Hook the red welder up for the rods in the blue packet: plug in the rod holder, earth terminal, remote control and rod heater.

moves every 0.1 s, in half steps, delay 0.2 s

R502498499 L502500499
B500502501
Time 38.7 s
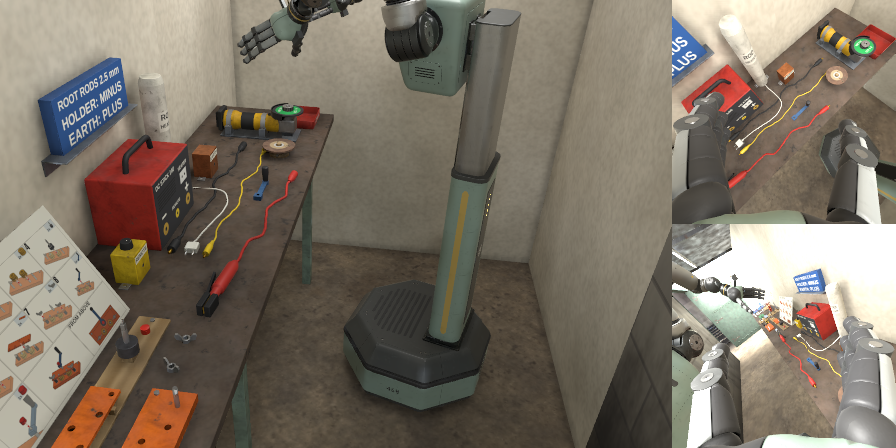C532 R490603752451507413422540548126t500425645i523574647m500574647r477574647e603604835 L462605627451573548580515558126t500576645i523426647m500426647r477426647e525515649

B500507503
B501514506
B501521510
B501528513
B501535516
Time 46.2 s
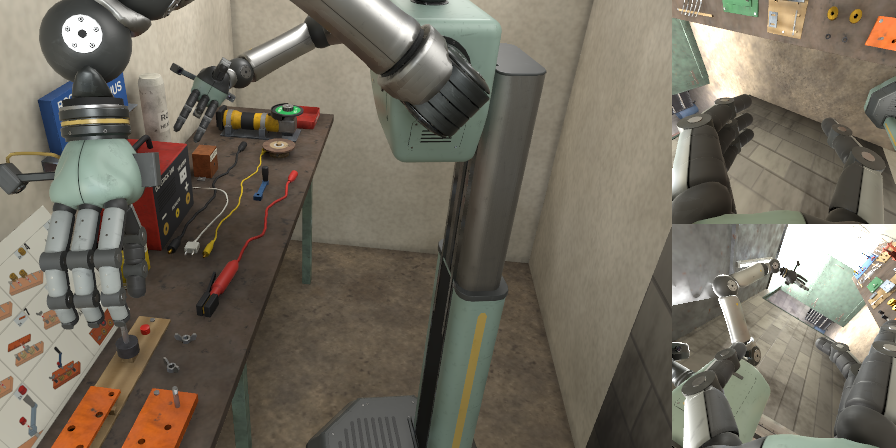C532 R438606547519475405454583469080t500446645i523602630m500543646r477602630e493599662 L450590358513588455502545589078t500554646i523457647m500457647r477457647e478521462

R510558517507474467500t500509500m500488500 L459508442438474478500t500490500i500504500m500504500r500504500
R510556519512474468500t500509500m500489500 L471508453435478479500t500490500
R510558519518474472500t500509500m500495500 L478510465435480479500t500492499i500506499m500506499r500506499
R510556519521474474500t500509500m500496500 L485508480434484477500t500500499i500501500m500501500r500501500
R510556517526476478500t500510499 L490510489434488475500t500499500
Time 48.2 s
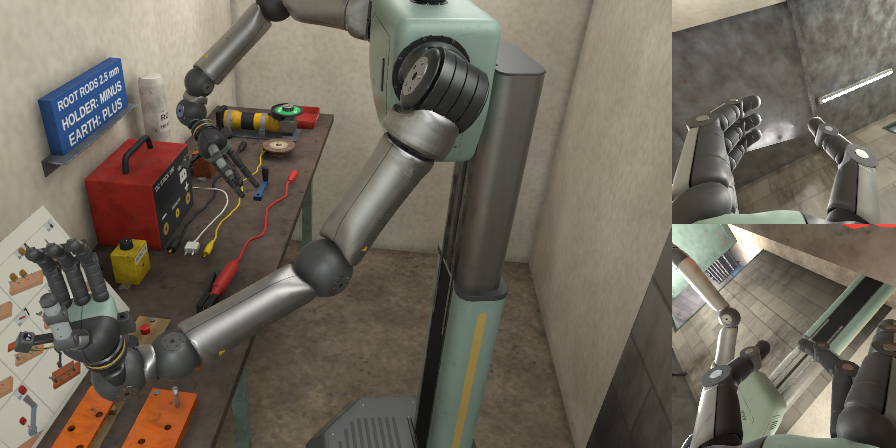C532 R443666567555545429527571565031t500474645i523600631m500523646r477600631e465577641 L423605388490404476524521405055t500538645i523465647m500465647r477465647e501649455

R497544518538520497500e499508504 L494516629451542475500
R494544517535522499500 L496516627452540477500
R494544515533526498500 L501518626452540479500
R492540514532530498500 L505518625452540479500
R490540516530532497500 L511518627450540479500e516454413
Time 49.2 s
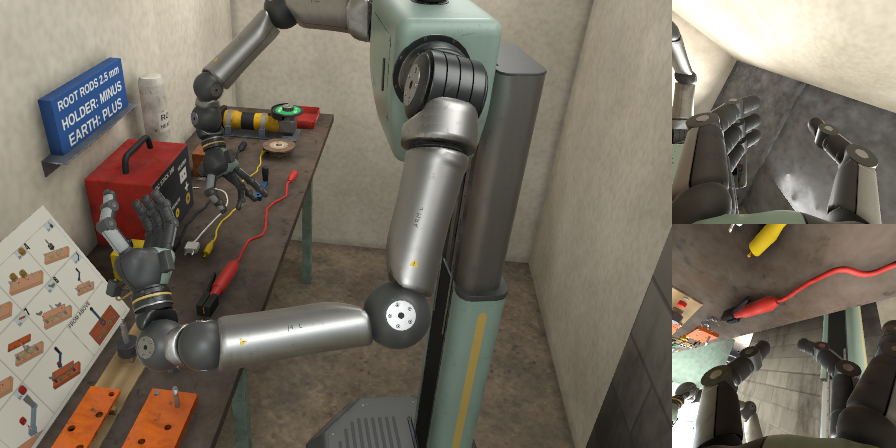C532 R437690576528580447567523570031t500474645i523603629m500523646r477603629e469583646 L423620458471438573447447434055t500538645i523465647m500465647r477465647e528642417

R482532512517540496500 L525548604438532478500
R482530508517540496500 L520556598438528476500
R482528508516540496500 L515564593436522475500
R480526505516540496500 L512572590434518475500
R483526504514540495500 L508578589435512473500
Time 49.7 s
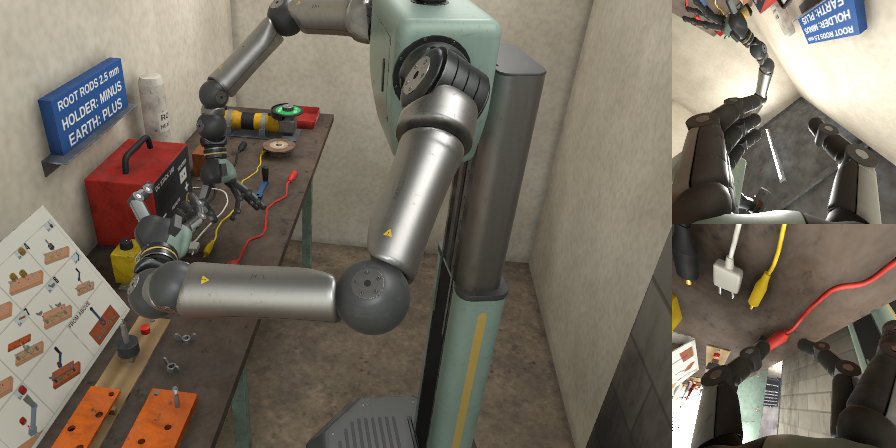C532 R432700578513588454589510544031t500474645i523603629m500523646r477603629e471588647 L429636487488491599421441485055t500538645i523465647m500465647r477465647e518622403

R484524500514540495500 L506584590435506471500
R485522500514538495500 L508588591439502472500
R488516497514532495500 L511592594441498474500
R492512498509524496500 L514590590444494477500
R494506499 L523590588445492482500
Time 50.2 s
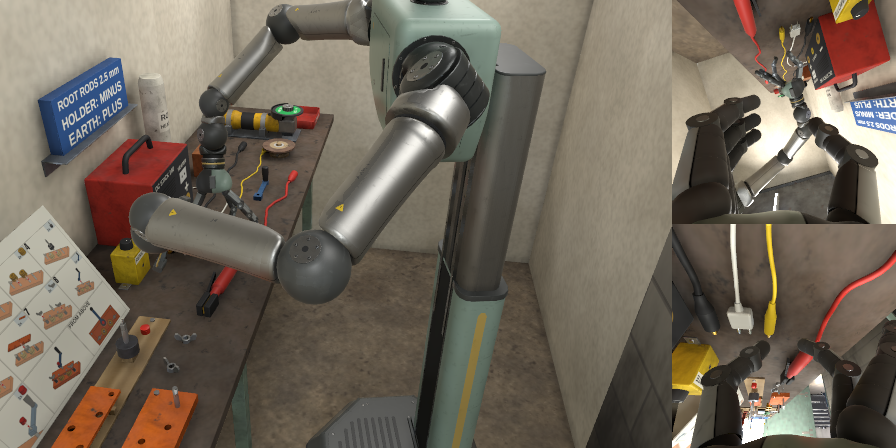C532 R426707579502593463600501509031t500474645i523603629m500523646r477603629e470593645 L430660512501547588408466519055t500538645i523465647m500465647r477465647e498616410

R500502500502504500500 L529592588443492487500
L538594586441490495500
L541594581439490503500
L539590572436490515500
L532578562440490526500
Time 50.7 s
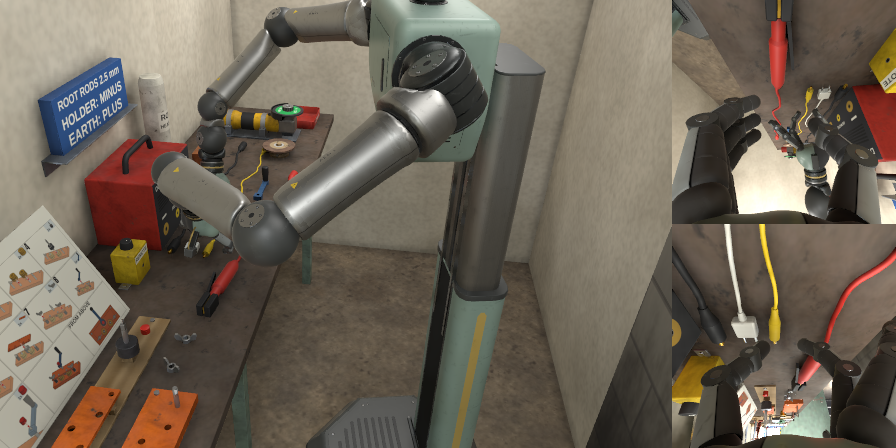C532 R425708579500594466600500501031t500474645i523603629m500523646r477603629e469594643 L437687535504585553403490523055t500538645i523465647m500465647r477465647e480619434

L520554542453492529500
L510534525466494526500
R503496497 L504514507481496516500
hold
hold
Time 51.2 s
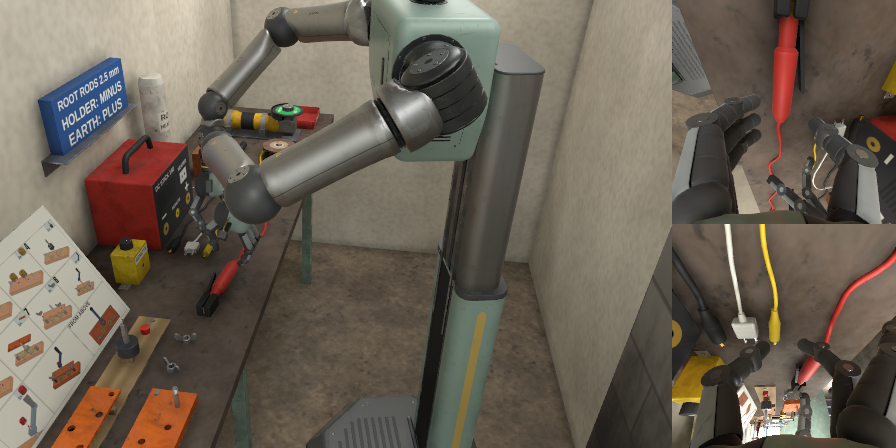C532 R425708579500594466600500501031t500474645i523603629m500523646r477603629e469594643 L443704548482598512404480521055t500538645i523465647m500465647r477465647e471620466

hold
hold
hold
R504498501 L504498501
R506496500 L504496499
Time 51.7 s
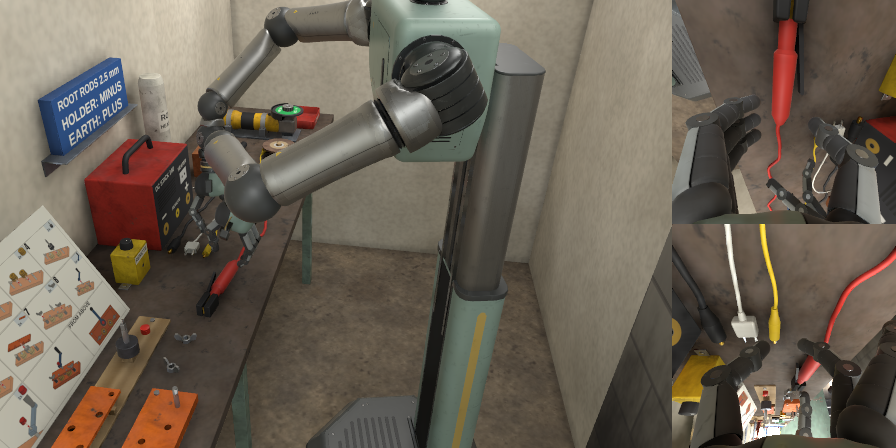C532 R425708579500594466600500501031t500474645i523603629m500523646r477603629e469594643 L443704547481598511404479521055t500538645i523465647m500465647r477465647e471620468

hold
L502498499
hold
hold
L501522504500502500500
L499544510500504500500
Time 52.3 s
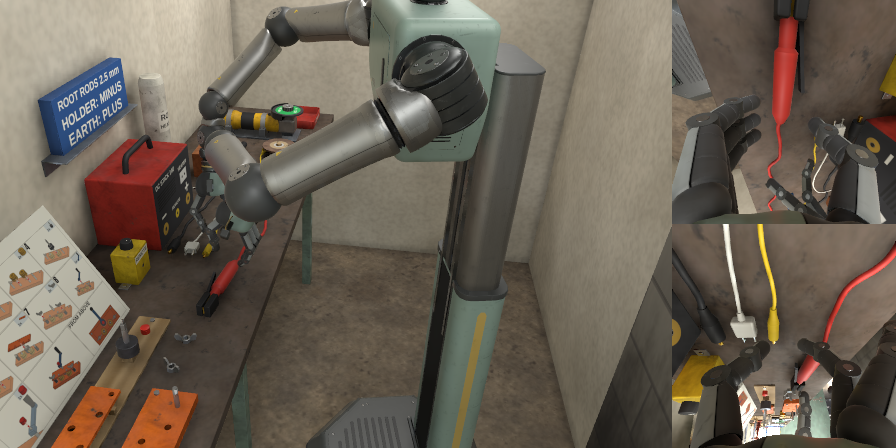C532 R425708579500594466600500501031t500474645i523603629m500523646r477603629e470594644 L443704547482598511404480521055t500538645i523465647m500465647r477465647e471620468

L500548508
L499538504
L498536501
L500534500t500498501i500502500m500502500r500502500
L502524499t500495501i500506500m500506500r500506500
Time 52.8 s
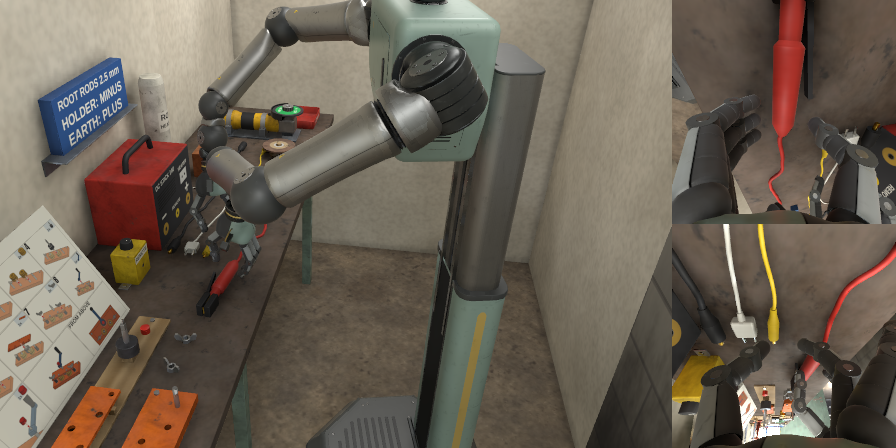C532 R425708579500594466600500501031t500474645i523603629m500523646r477603629e470594644 L442714550482598511405480523055t500538645i523465647m500465647r477465647e473623471

L502514499t500492500i500509500m500509500r500509500
Lt500489500i500511500m500511500r500511500
Lt500488500i500511500m500511500r500511500
Lt500492500i500505500m500506500r500506500
Lt500499500i500505500m500505500r500505500
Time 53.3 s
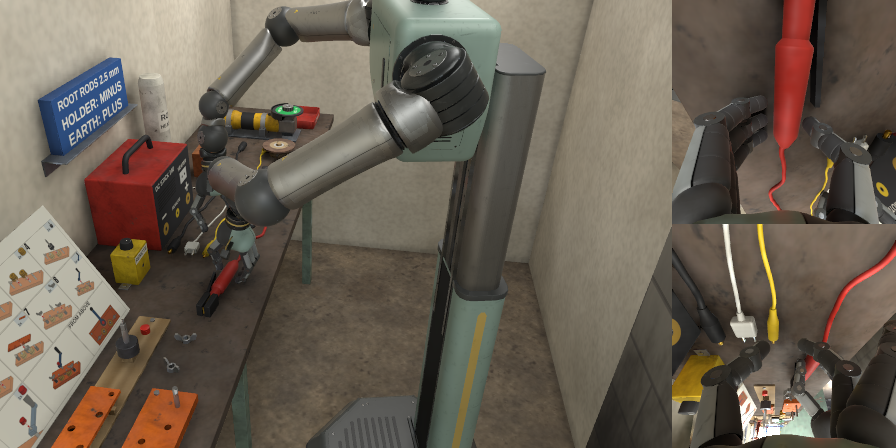C532 R426708579500594466600500501031t500474645i523603629m500523646r477603629e470594644 L442719550482598511405480523037t500530645i523475647m500475647r477475647e474625472

Lt500491497i500504499m500504498r500504498
Lt500479492i500510497m500511496r500510496
Lt500470486i500514494m500515494r500514494
Lt500473487i500514495r500513495
Lt500472487i500515495m500516494r500514495
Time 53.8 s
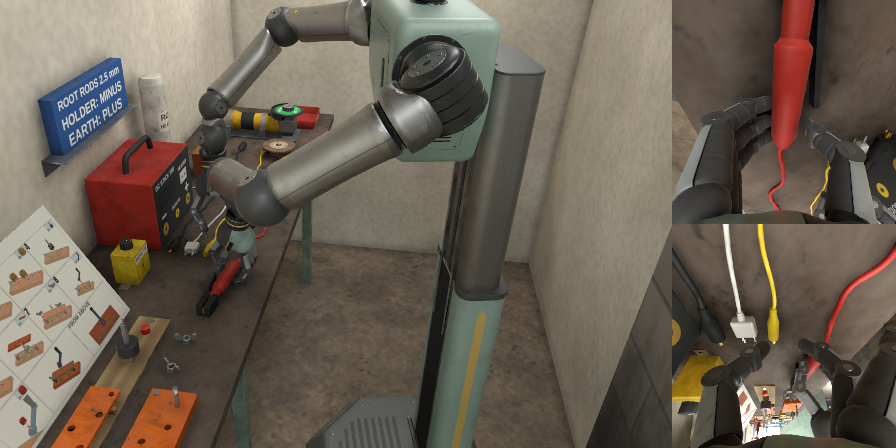C532 R425708579500594466600500501031t500474645i523603629m500523646r477603629e470594644 L442719550482598511405480523026t500524645i523480646m500479646r477481646e474625472

L501496496m500517494r500515495
Lt500471487i500516495
hold
hold
L505484495
L509472488500498502500t500473487
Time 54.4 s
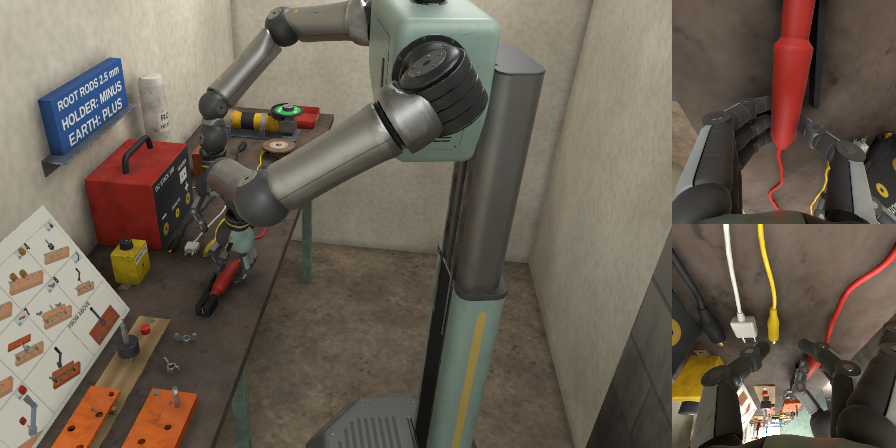C532 R425708579500594466600500501031t500474645i523603629m500523646r477603629e470594644 L441719549482598511405480523025t500523644i523480646m500480646r477481646e474625472

L518466461500494502500
L527468435500490502500
L532474417500486502500t500474488i500516494r500514495
L532480409500486500500
L527486404500488500500
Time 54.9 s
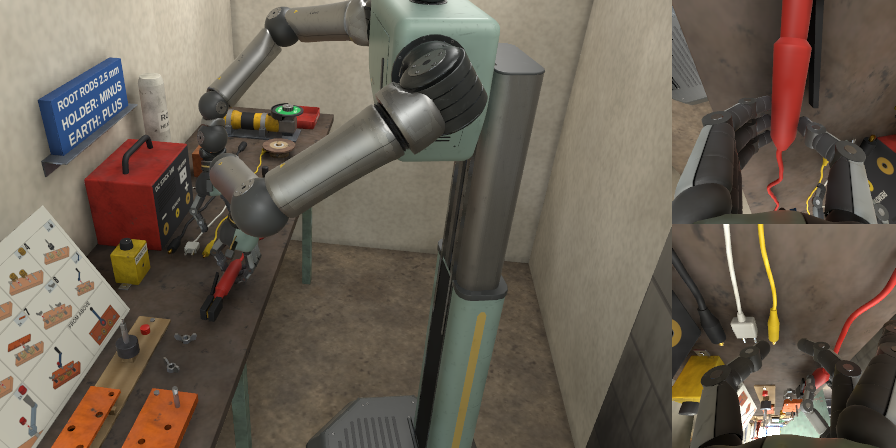C532 R425708579500594466600500501031t500474645i523603629m500523646r477603629e470594644 L446713540480597511404478517025t500523644i523480647m500479646r477481646e474625463

L519492402498490500500
L513496402498492500500
L507498401498494500500
L504500398
R501502496 L501502401500496500500
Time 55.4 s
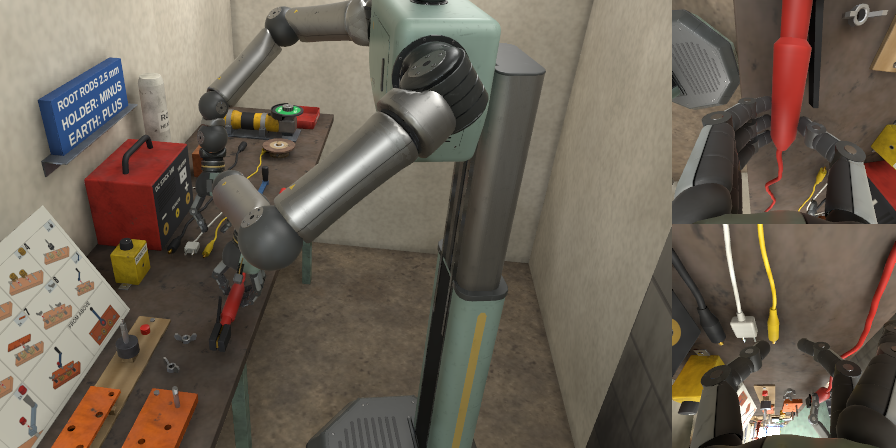C532 R425708579500594466600500501031t500474645i523603629m500523646r477603629e470594644 L451711514479597509403479508025t500523644i523480647m500479646r477481646e481624439

R494518490e483508477 L500508405
R488534484 L499512417498496500500
R489538485 L496520435
R499538489 L493526457
R501534494 L495526472
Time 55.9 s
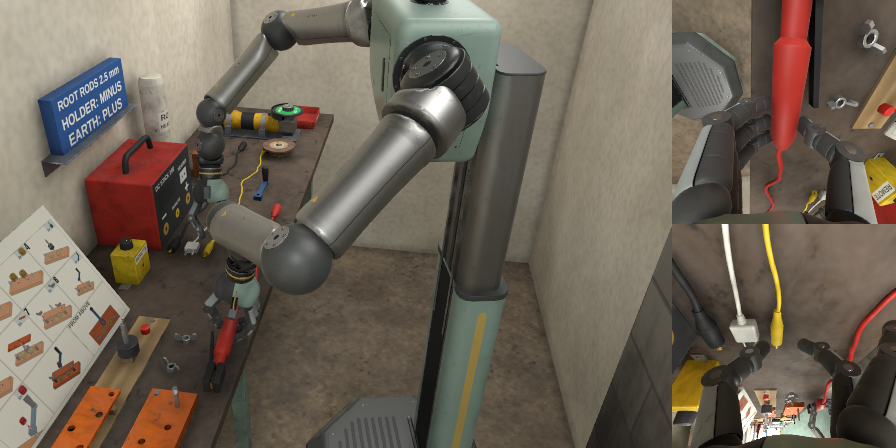C532 R423713577500594466600500501031t500474645i523603629m500523646r477603629e467595640 L450713489479598508402479504025t500523644i523480647m500479646r477481646e492619418

R503532495 L499518481
R503518497 L501508490
R502504499
L500500500500500502500
Rt500501500m500499500
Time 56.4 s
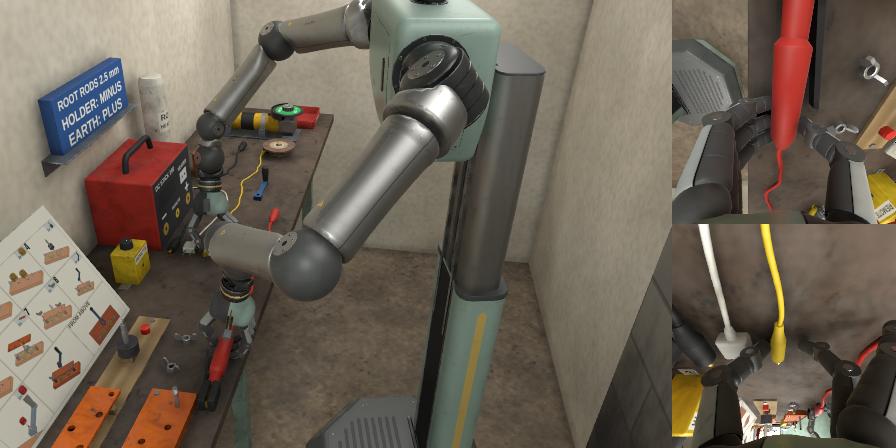C532 R423720575500594466600500501031t500475645i523603629m500523646r477603629e466601636 L449719483479598508402479504025t500523644i523480646m500479646r477481646e495619415

Rt500504500m500496500
Rt500508500m500492500 L502496500
Rt500511500m500490500
Rt500506500m500496500
Rt500513495i500497503m500481491r500497503
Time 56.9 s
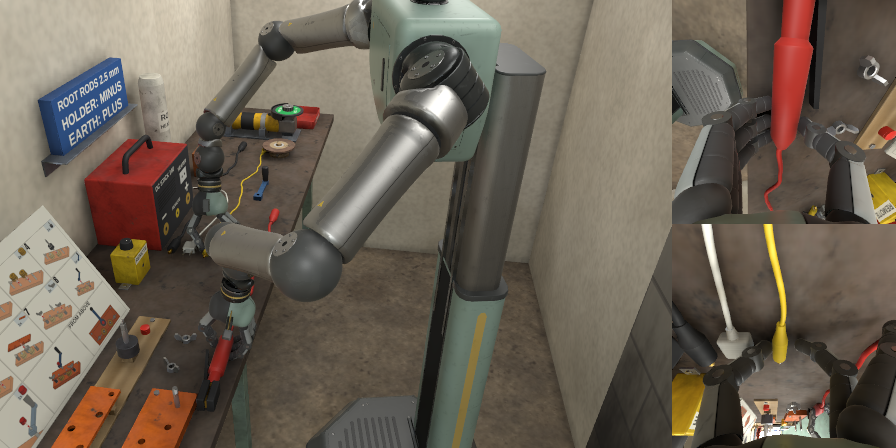C532 R423720575499594466600501501023t500478645i523603629m500518646r477603629e466601636 L449719483479597507402479504025t500523644i523480646m500479646r477481646e495619415

Rt500525486i500494505m500464476r500494505
Rt500534478i500494505m500455463r500494505 Lt500474489i500517493r500514496
Ri500494505m500457466r500494505
Rt500534479i500494505m500455466r500494505
Rt500533480i500493505r500493505
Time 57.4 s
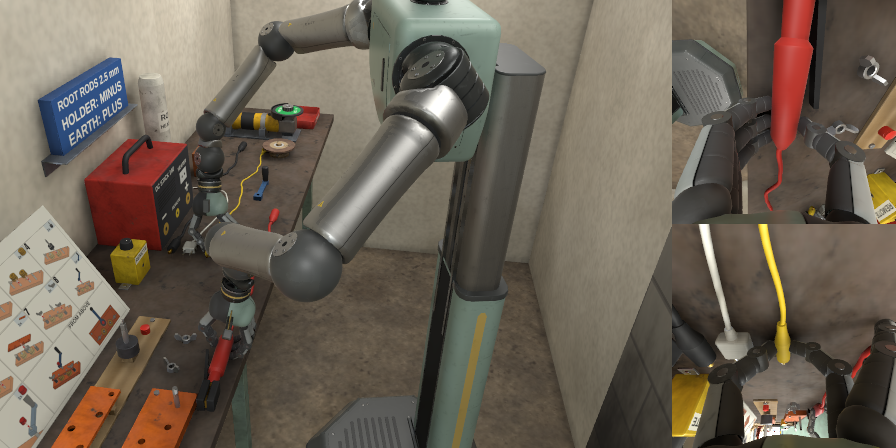C532 R423721575500594466600501501010t500484643i523597634m500512644r477597634e466601636 L449719483479597507402479504025t500523644i523480646m500479646r477481646e495619415

Ri500493505r500493505
hold
Ri500494503r500494503 Lt500475490i500516494m500516495r500513496
hold
hold
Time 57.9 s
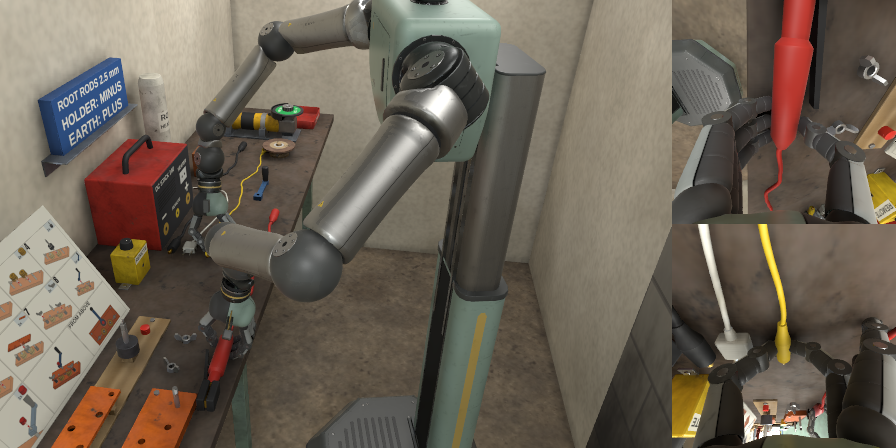C532 R423721575500594466600500501010t500484643i523589640m500512644r477589640e466601636 L449719483479597508402479504025t500523644i523480646m500480646r477481646e495619415

Ri500494503r500495503 Lt500475490i500515494m500515495
Ri500493504r500494503 L502498500t500476490r500512496
hold
hold
L502498500
hold
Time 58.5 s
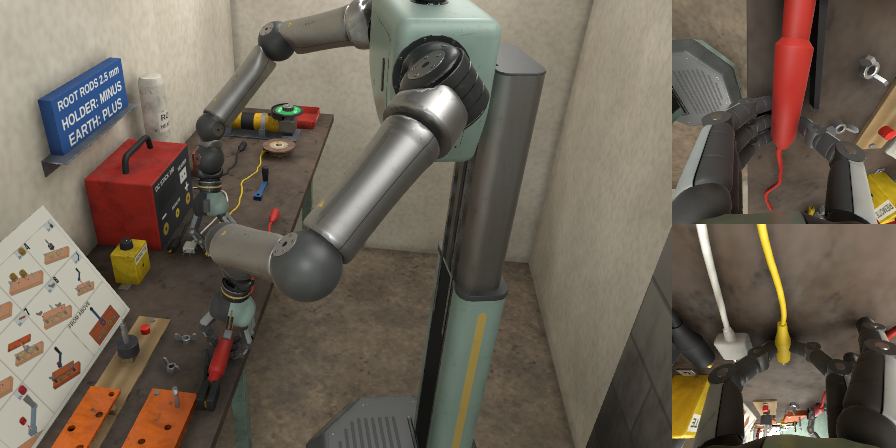C532 R423721575501594466600500501010t500484643i523584642m500512644r477579645e466601636 L449719483479597508402479504026t500523644i523480646m500480647r477481646e495619415

L502498500
R502496500
R502488500
R491470487497504497500 Lt500477491i500514494m500514495
R476448467493512486500t500531481i500497501m500457469r500498501
R463442443495520480500t500526486i500497501m500463477r500496502
R460452424495524478500t500521490i500495502m500470484r500494502
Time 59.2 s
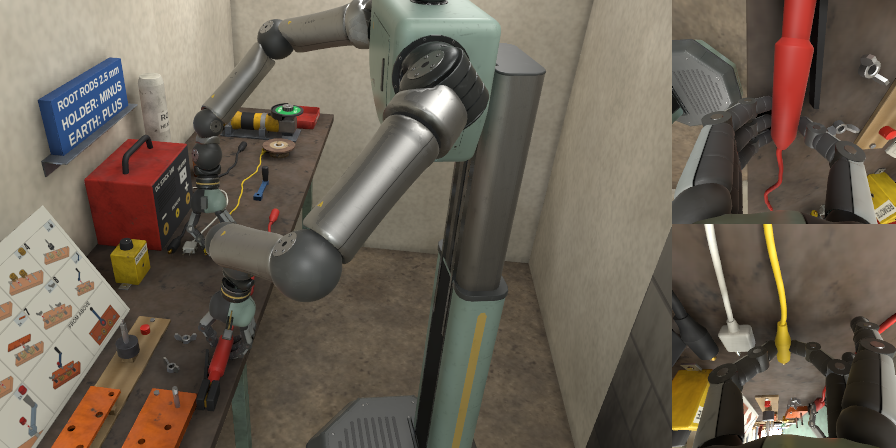C532 R422717573502593464600497499010t500484643i523580644m500512644r477579645e465600636 L449719484479597507402479504026t500523644i523480646m500480646r477481646e495619415

R461468411499528481500t500516494i500495502m500477490r500496501
R464484408502532486500t500515494i500497501m500478490r500499500 Lt500476490i500515494m500515495
R466492407506536491500i500500499r500502499
R467494405511538497500
R467492405514538502500t500517492i500503499m500475488r500503499
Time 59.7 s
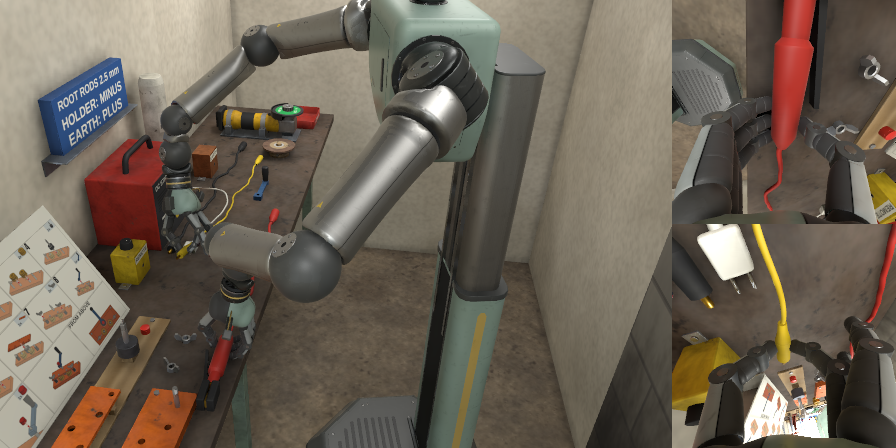C532 R411708551508592461594480473011t500484644i523574647m500513645r477574647e457600620 L449719483479597508402479504026t500523644i523480646m500480646r477481646e495619415

R467492405515538506500e481504404
R467492403514532510500
R467492405513524512500t500521490m500470484
R473494421512526511500t500525487m500466479r500501500
R485496453510534511500t500528484m500462474
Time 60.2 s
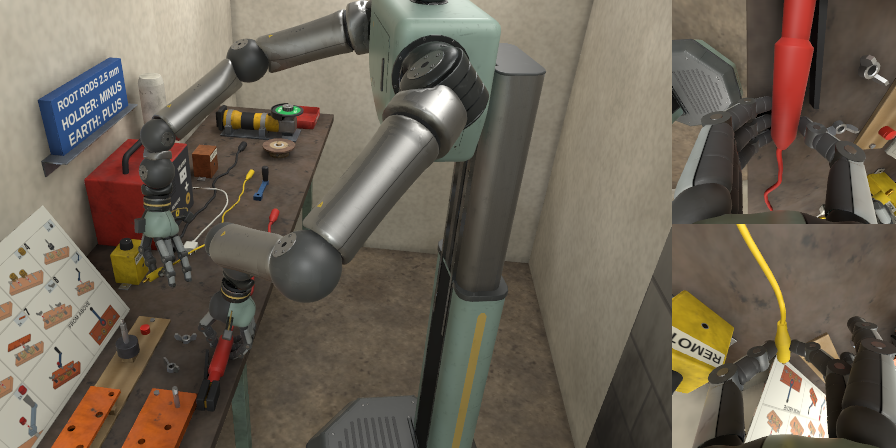C532 R401706525494596472581488442011t500484644i523577645m500513645r477577645e452602596 L449719483479597508402479504026t500523644i523480646m500480647r477481646e495619415

R500500492508542508500m500462475
R512502524506548508500t500522489i500497501m500469482r500497501
R519504546504552509500t500516493i500496501m500477489
R524504558503552511500t500515494i500498501m500478490
R531506566501552511500t500519491i500501500m500473486r500501500
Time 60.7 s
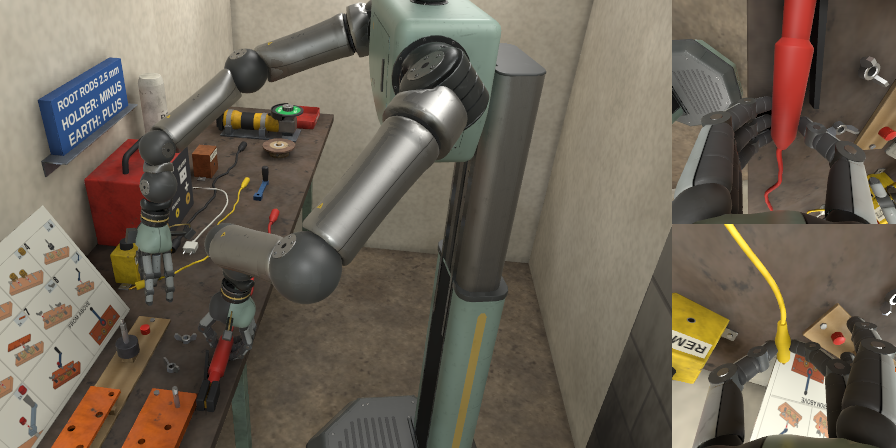C532 R399707520479597486554500416011t500484643i523576646m500512645r477576646e453605585 L449719483479597508402479504026t500523644i523480646m500480646r477481646e495619415

R533508573498552510500t500523488i500503499m500468481r500502499e511516561
R529514573496548507500t500526485m500463476
R518518565497542505500t500529483m500459472
R507524545497530503500m500460472
R496524522t500523488i500497501m500466479r500497501
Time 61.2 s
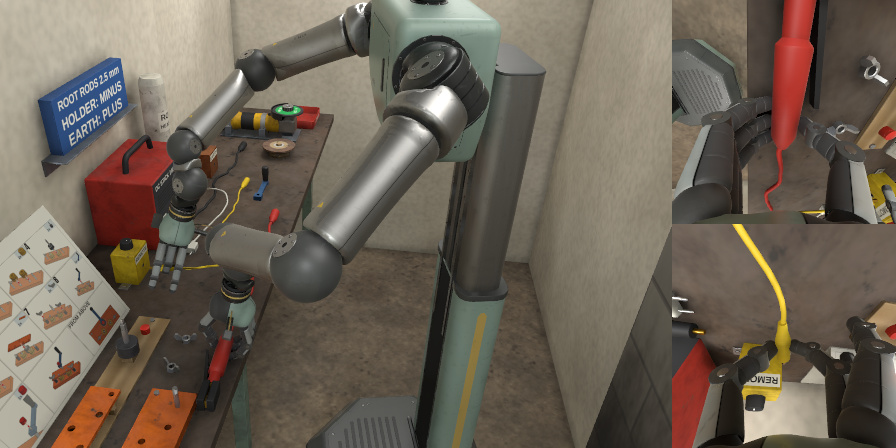C532 R405710538467594498510501401010t500484643i523577645m500513645r477577645e456610602 L449719483479597508402479504026t500523644i523480646m500480646r477481646e496619415

R492518506t500517492i500495502m500474486r500495502
Rt500514494i500498501m500478490r500498501
R500500500i500501500m500478489r500501500
hold
Ri500502499r500502499
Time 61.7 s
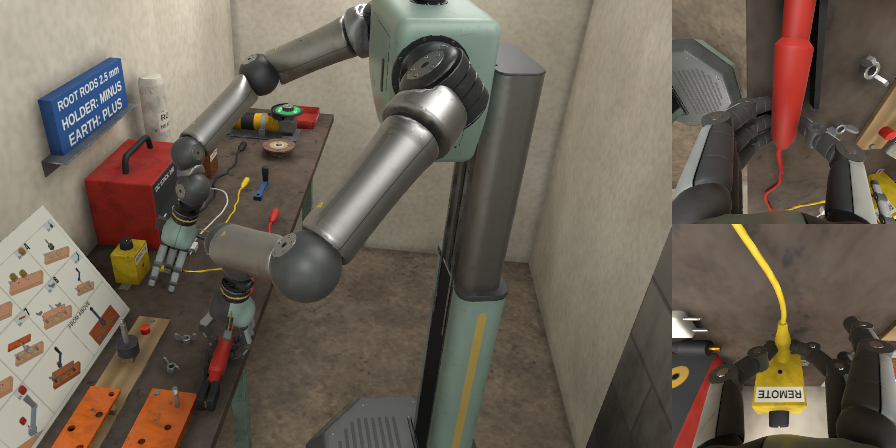C532 R404714542466594500501501400011t500484643i523574647m500513645r477574647e458613604 L449719483479597508402479504026t500523644i523480646m500480646r477481646e495619415

R495496503500506500500
R483494504499514498500
R476494504497512495500
R478496505499506498500
R482498506
R485498502
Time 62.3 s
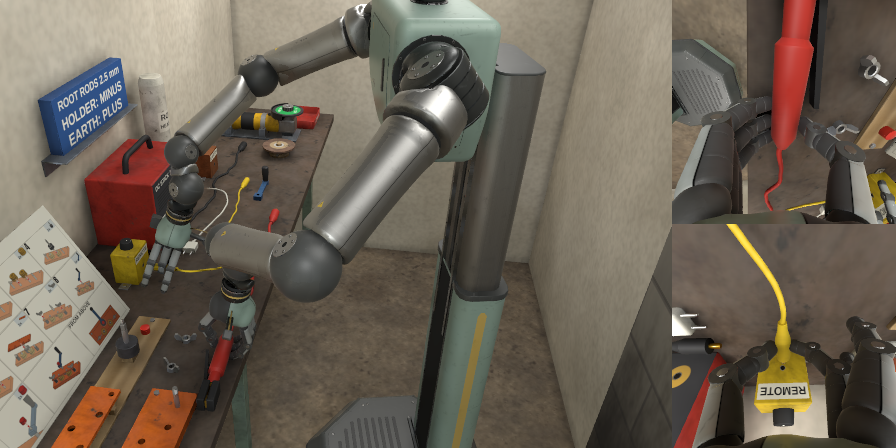C532 R401714543468595502494500400011t500484644i523577646m500513645r477576646e457613602 L449719483479597508402479504026t500523644i523480646m500480646r477481646e495619415

R487496503
R489496503
R491498504t500517492i500501500m500475487r500501500
R489498503t500521490m500470483
R484498504t500524487m500465478
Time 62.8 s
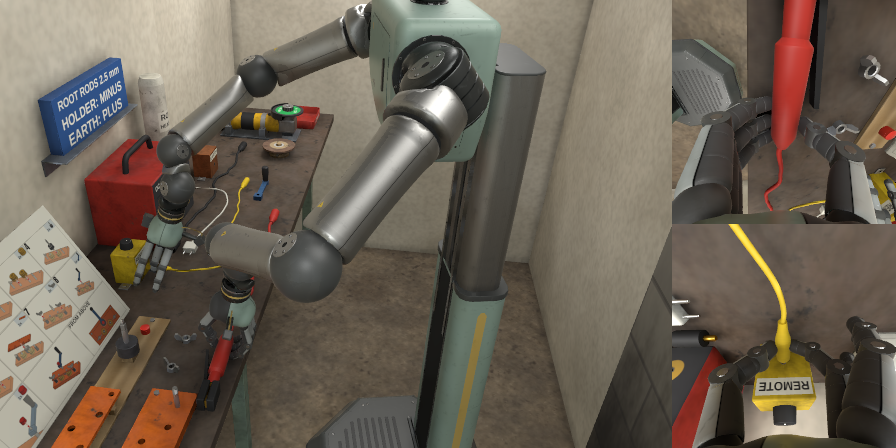C532 R397714543468595502493500400011t500484644i523577645m500513645r477576646e457613600 L449719483479597508402478504026t500523644i523480646m500480646r477481646e495619415

R484498504t500527484m500461473
R484498504t500530482m500457468
R478496505t500533479m500454463
R472496505t500532480
R467496506
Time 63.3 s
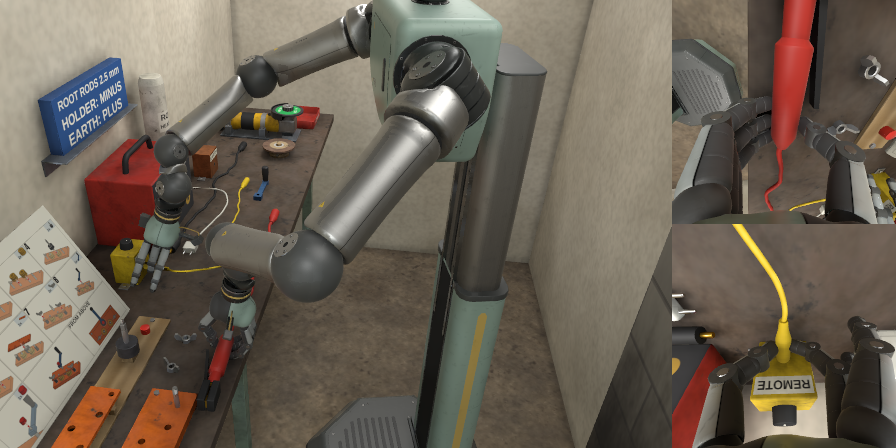C532 R395714544468595502493500400010t500485643i523578645m500513645r477577645e456613598 L449719483479597508402478504026t500523644i523480646m500480646r477481646e495619415

R461496507
R461498507
R459498508
hold
R472498505
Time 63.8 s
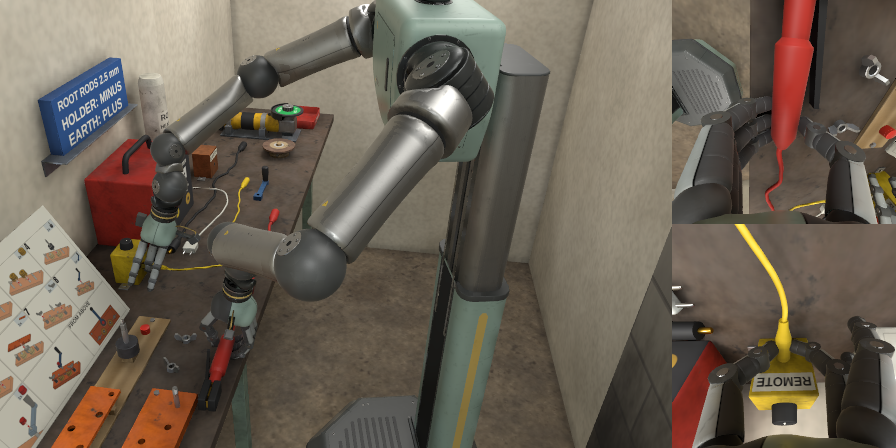C532 R394714544470595502494500400009t500486642i523578645m500513645r477577645e456612595 L450719483479597508403478504026t500523644i523480646m500480647r477481646e495619415

R496500501
R506500500
R506500500
hold
hold
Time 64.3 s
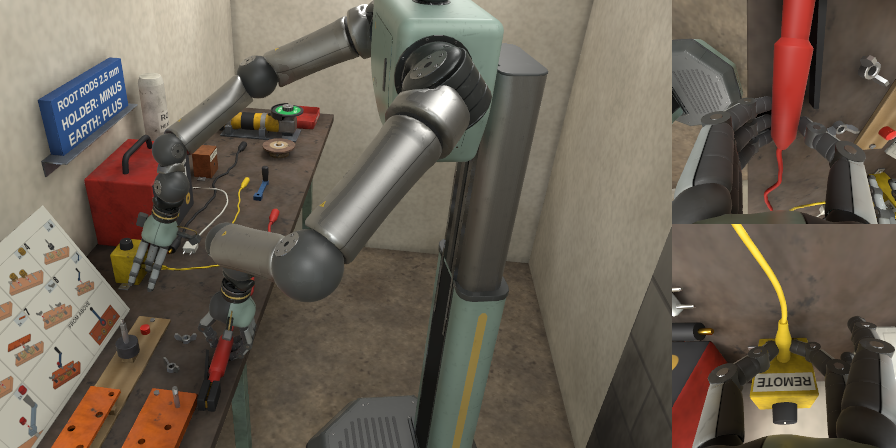C532 R394714544468595502493500400009t500486642i523578645m500512645r477577645e456613598 L448719483479597508402479504026t500523644i523480646m500480646r477481646e495619415

hold
hold
hold
Rt500517492m500473485
Rt500501500m500499500
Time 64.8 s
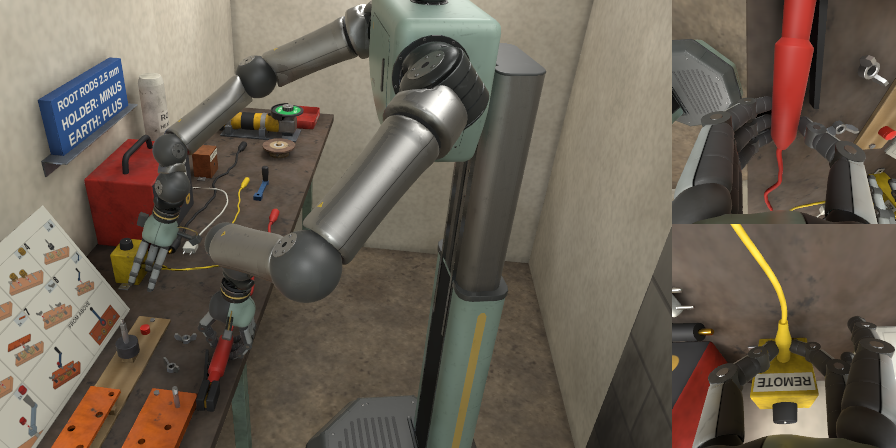C532 R394714544468595502493500400009t500486642i523578645m500513645r477577645e456613598 L449719483479597508402478504026t500523644i523480646m500480646r477481646e495619415

Rt500499500m500500501
Rm500501500
Rt500500499
Rm500500499
Rt500497500m500503500 Lt500476491m500516494
Rt500497500m500504500
Rt500497500
Rm500501500
Rt500498501i500511494m500503501r500511494
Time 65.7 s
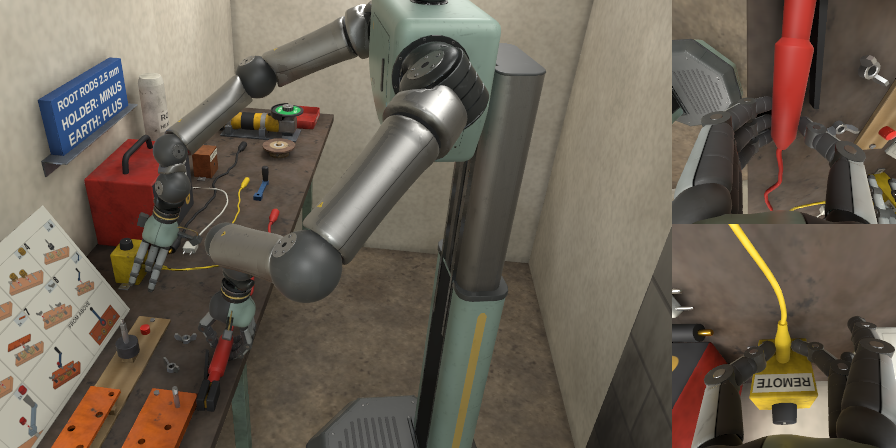C532 R394714544468595502493500400019t500481643i523578645m500517645r477577645e456613598 L449719483479597508402479504026t500523645i523480646m500480646r477481646e496619415

Ri500515491m500503501r500514492
Rt500498502i500516491m500503501r500514492 Lt500477491i500514495m500515495
Rt500498501i500515490m500502500r500513491
Rt500498501i500510492m500502500r500511492
R506490501t500496500i500506495m500504500r500509493
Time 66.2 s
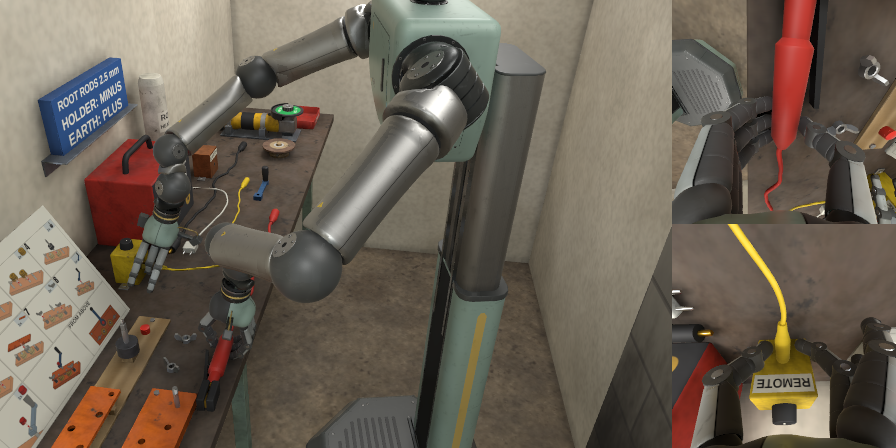C532 R394714544468595502493500400025t500478644i523591638m500521646r477590639e456613598 L449719483479597508402479504026t500523645i523480646m500480646r477481646e496619415

R515476500i500504496
R522464504500496500500t500496500m500503500e493480519
R528458511500488500500t500494500m500505500 Lt500478492r500511496
R527466523500474500500t500493500i500504496m500507500r500501499
R523482533500460500500i500504496
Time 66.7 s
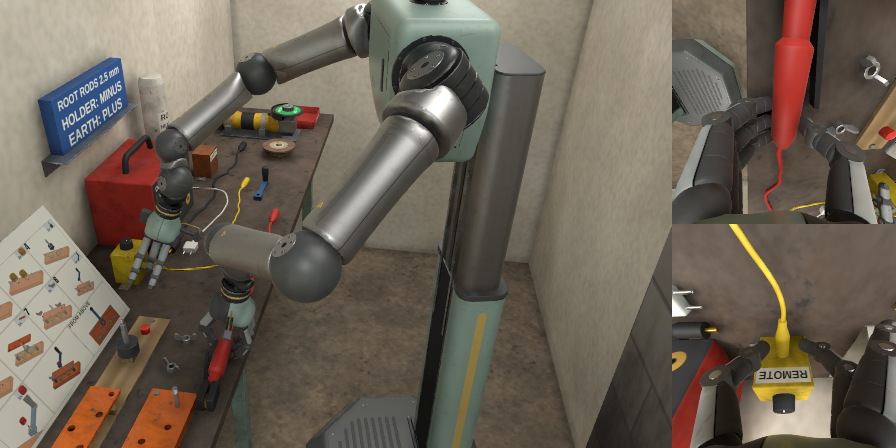C532 R397710544467595502494500400033t500474644i523600632m500525646r477602630e456611602 L449719483479597508402479504026t500523645i523480646m500480646r477481646e495619415

R517494537500450500500m500504500
R516498541500448500500
R516500541500446500500
R516500541499448498500
R516498543499448498500
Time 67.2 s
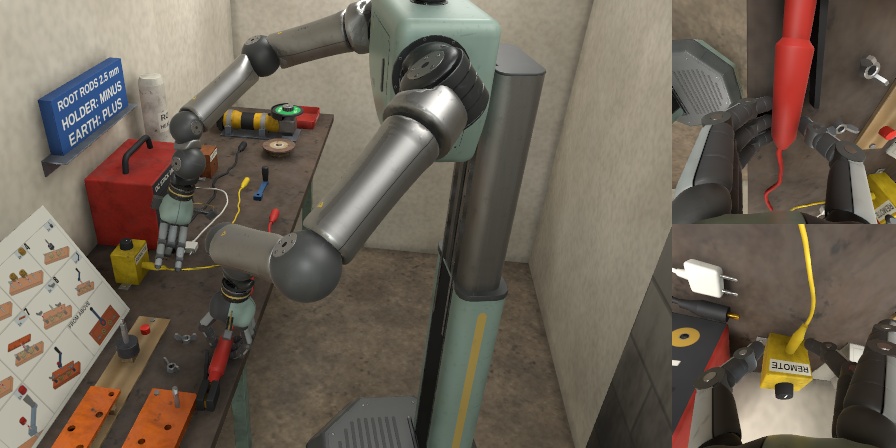C532 R402705552469594490531500405047t500467645i523599632m500532646r477602629e458605618 L449719483479597508402479504026t500524645i523480646m500480646r477482646e495619415

R516498541497448497500
R516500541497448497500e509480529
R516500541498448500500e505478522
R516500541498448500500
R516498541500448498500
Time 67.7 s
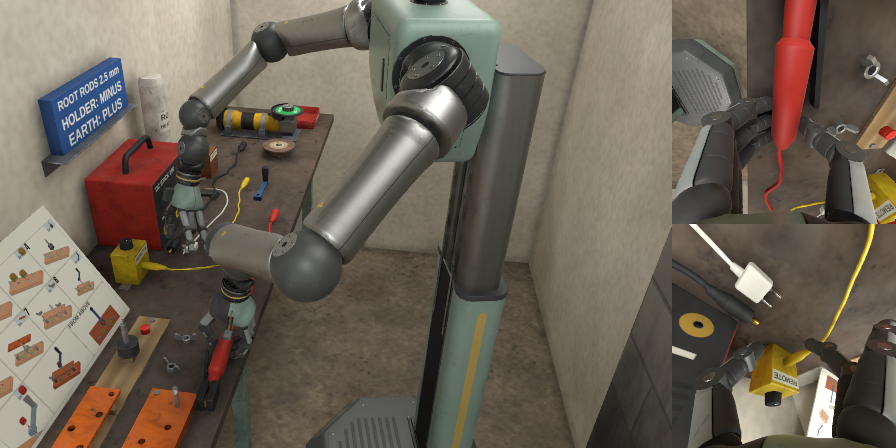C532 R406706563479595475573498431047t500467645i523599632m500532646r477602629e462600631 L449719483479597508402479504026t500524645i523480646m500480646r477482646e495619415

R516500541502448499500
R515500539504448501500
R512508532506448501500
R509518521506448501500
R506524510506452501500
